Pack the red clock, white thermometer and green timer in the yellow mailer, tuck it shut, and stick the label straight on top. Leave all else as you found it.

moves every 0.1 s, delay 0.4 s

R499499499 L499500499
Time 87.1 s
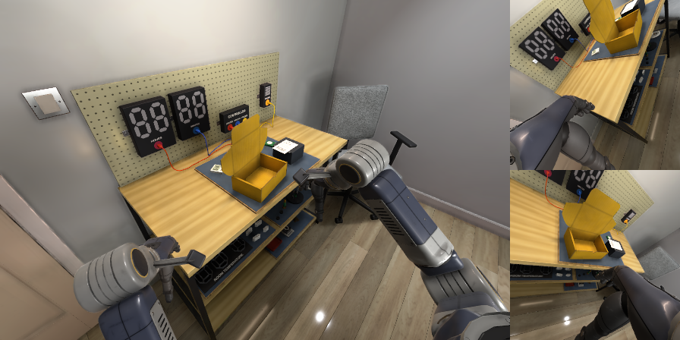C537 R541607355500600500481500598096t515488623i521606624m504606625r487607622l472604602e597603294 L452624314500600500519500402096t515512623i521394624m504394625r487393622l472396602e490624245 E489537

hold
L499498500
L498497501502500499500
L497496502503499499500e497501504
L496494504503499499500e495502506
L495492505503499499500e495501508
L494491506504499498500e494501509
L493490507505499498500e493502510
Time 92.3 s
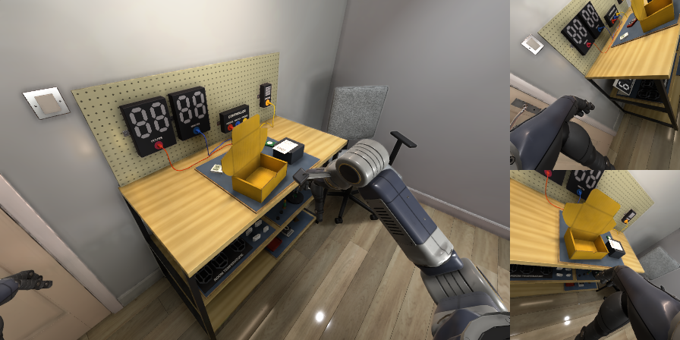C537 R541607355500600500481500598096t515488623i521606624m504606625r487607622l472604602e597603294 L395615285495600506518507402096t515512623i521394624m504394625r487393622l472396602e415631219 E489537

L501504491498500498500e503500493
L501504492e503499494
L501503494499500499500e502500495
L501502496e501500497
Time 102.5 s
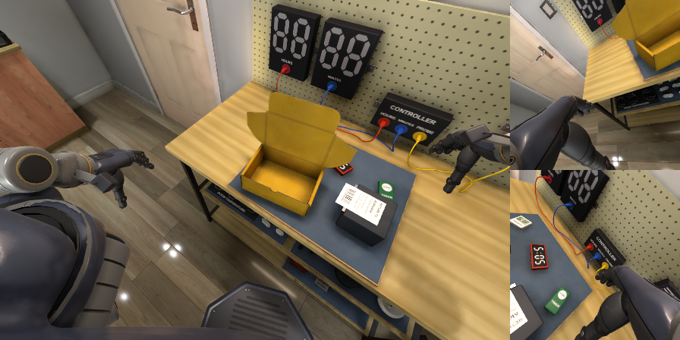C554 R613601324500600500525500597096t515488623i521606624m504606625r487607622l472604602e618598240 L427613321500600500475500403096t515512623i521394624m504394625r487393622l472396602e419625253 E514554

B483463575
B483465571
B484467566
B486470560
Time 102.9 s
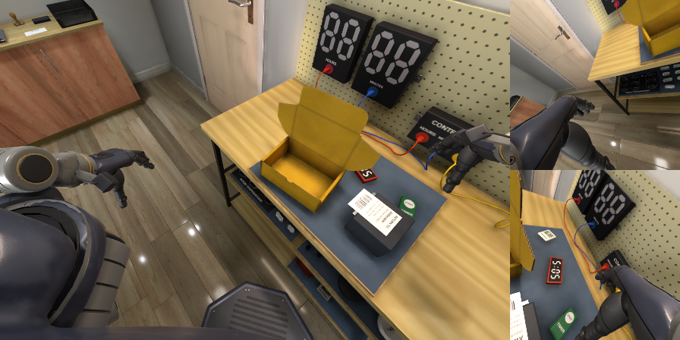C554 R613601324500600500525500597096t515488623i521606624m504606625r487607622l472604602e618598240 L427613321500600500475500403096t515512623i521394624m504394625r487393622l472396602e419625253 E514554

B487474553
B489478546
B491481538
B492485530
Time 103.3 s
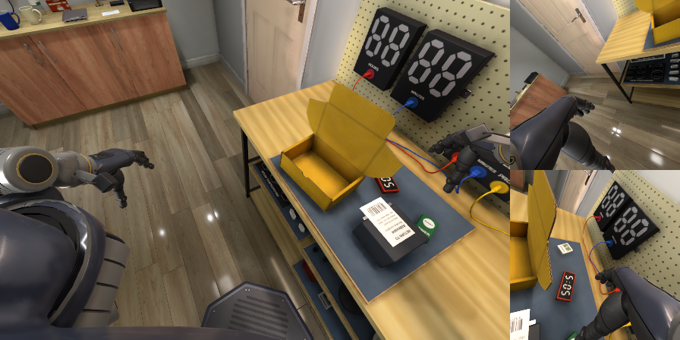C554 R613601324500600500525500597096t515488623i521606624m504606625r487607622l472604602e618598240 L427613321500600500475500403096t515512623i521394624m504394625r487393622l472396602e419625253 E514554

B494490521
B497495512
hold
hold
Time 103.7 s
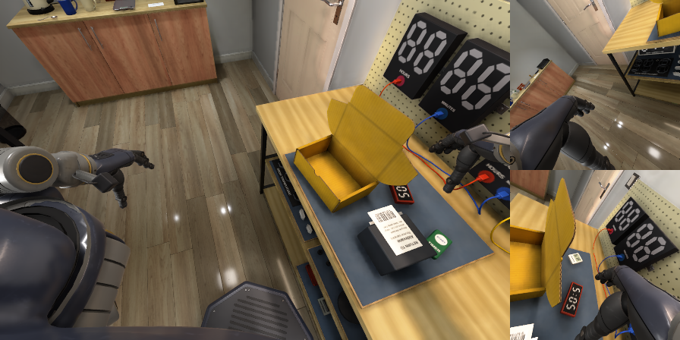C554 R613601324500600500525500597096t515488623i521606624m504606625r487607622l472604602e618598240 L427613321500600500475500403096t515512623i521394624m504394625r487393622l472396602e419625251 E514554

hold
hold
hold
hold
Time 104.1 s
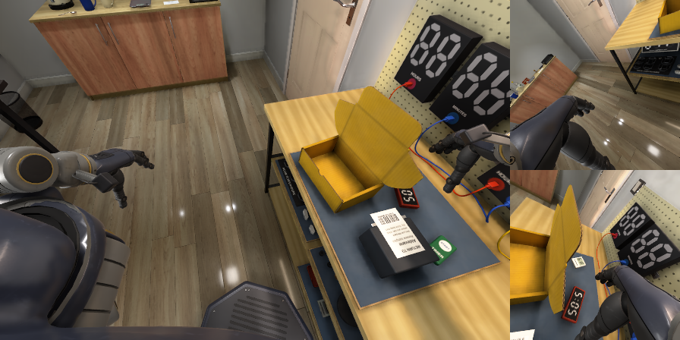C554 R613601324500600500525500597096t515488623i521606624m504606625r487607622l472604602e618598239 L427613321500600500476500403096t515512623i521394624m504394625r487393622l472396602e419625253 E514554

hold
hold
E495499
E474493
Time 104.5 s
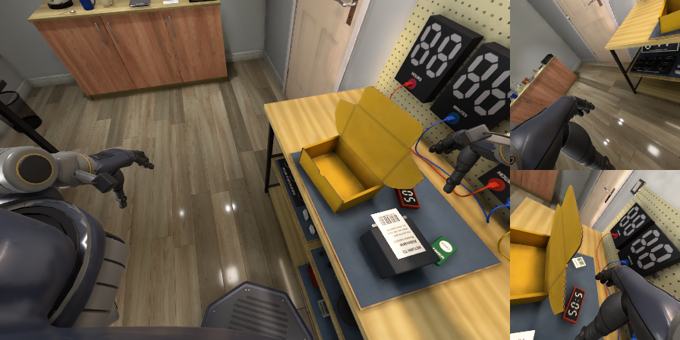C554 R613601324500600500525500597096t515488623i521606624m504606625r487607622l472604602e618598239 L427613320500600500475500403096t515512623i521394624m504394625r487393622l472396602e419624252 E514554

E442485
E412477
E396473
E399474
E421480
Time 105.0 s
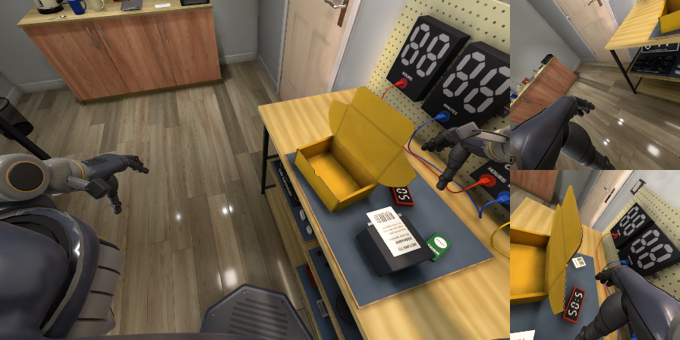C552 R598602338500600500511500599096t515488623i521606624m504606625r487607622l472604602e616599255 L415614308500600500490500401096t515512623i521394624m504394625r487393622l472396602e417625240 E506552

hold
hold
hold
hold
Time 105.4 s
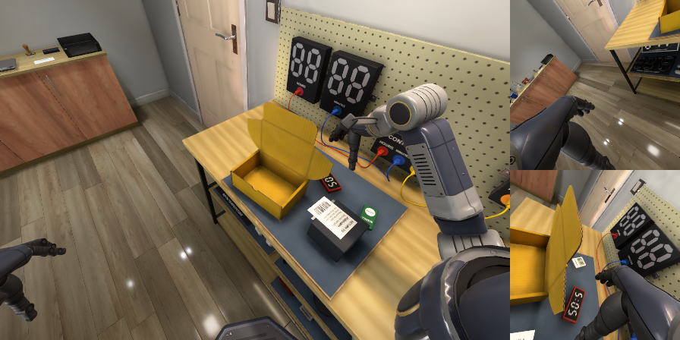C546 R552603365500600500473500596096t515488623i521606624m504606625r487607622l472604602e599601294 L392616270500600500527500404096t515512623i521394624m504394625r487393622l472396602e420627207 E484547

hold
hold
hold
R498505509501494500500t500506501i500494501m500493500r500493500l500495503
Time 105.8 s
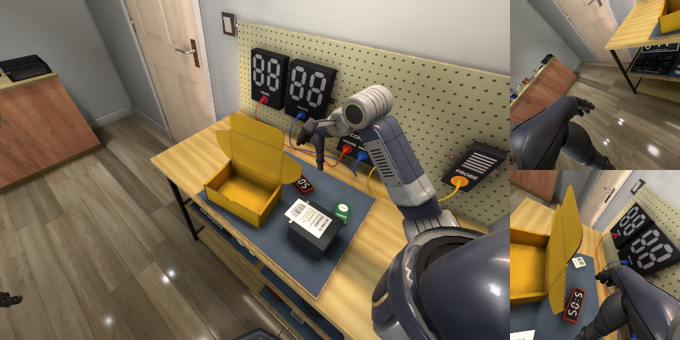C545 R542604368500600500466500594096t515488623i521606624m504606625r487607622l472604602e594601301 L390616261500600500534500406096t515512623i521394624m504394625r487393622l472396602e422627201 E480546

R495512520502488500500t500512501i500488501m500488500r500488500l500491505
R493517526503485500500t500512501i500487501m500488500r500488500l500491504
R492518530503483500500t500506500i500495500m500501500r500494500l501495502
R492518531503482499500t500512501i500495501m500497500r500495500l501496502
R491518531503482499500t500503500i500498500m500496500r500497500
R489519532503482500500t500502500i500497500m500495500r500497500
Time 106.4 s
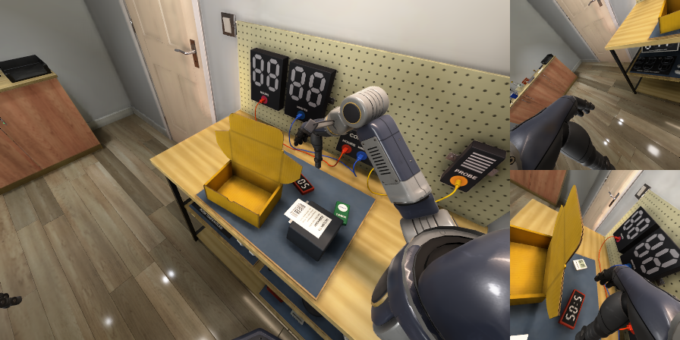C545 R541607374500600501455499590085t515496624i521596626m504598625r488598622l472598606e592602302 L390616261500600500534500406096t515512623i521394624m504394625r487393622l472396602e422627201 E480546

R487518532504482500500i500502500m500499500e487489519
R485517531504482499500t500515499i500495500m500496500
R483517530503482498500t500499500i500499500m500497500
R478518528504482498500t500509500i500495500m500496500
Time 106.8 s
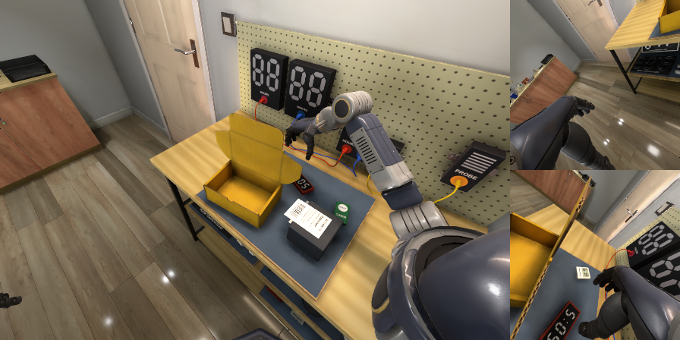C545 R537616388500600505433497574071t515505625i521590626m504593625r488592622l473593608e587600309 L390616261500600500534500406096t515512623i521394624m504394625r487393622l472396602e422627201 E480546

R474517526505483497500t500492500i500502500m500500499
R469516522506483495500m500501500
R466516518506485495500m500501500
R472516510506488495500i500501499
